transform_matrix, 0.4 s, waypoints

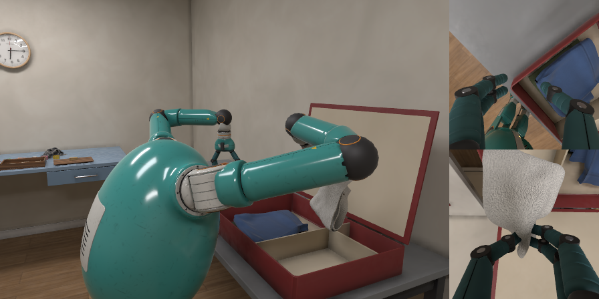R 523 -151 326, 67 0 -74, -5 100 -5, 7, tips 0 -10 143, 12 15 145, -12 11 145. L 368 364 247, 7 5 -100, 75 -66 2, 54, tips 0 36 146, 12 -35 147, -12 -35 146. Base. Camera -228 -946 608, 40 90 -18, 91 -41 0
right matrix: -0.739 -0.047 0.672 0.523 -0.066 0.998 -0.002 -0.151 -0.670 -0.046 -0.741 0.326; gripper: 0.007; thumb: 0.000 -0.010 0.143; index: 0.012 0.015 0.145; middle: -0.012 0.011 0.145
left matrix: 0.660 0.748 0.068 0.368 0.746 -0.664 0.051 0.364 0.083 0.017 -0.996 0.247; gripper: 0.054; thumb: 0.000 0.036 0.146; index: 0.012 -0.035 0.147; middle: -0.012 -0.035 0.146
base: 0.000 0.000 0.000

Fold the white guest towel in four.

right matrix: -0.674 -0.037 0.738 0.567 -0.051 0.999 0.003 -0.151 -0.737 -0.036 -0.675 0.381; gripper: 0.000; thumb: 0.000 0.009 0.132; index: 0.012 -0.001 0.138; middle: -0.012 -0.006 0.137
left matrix: 0.660 0.748 0.069 0.368 0.746 -0.664 0.051 0.363 0.084 0.018 -0.996 0.247
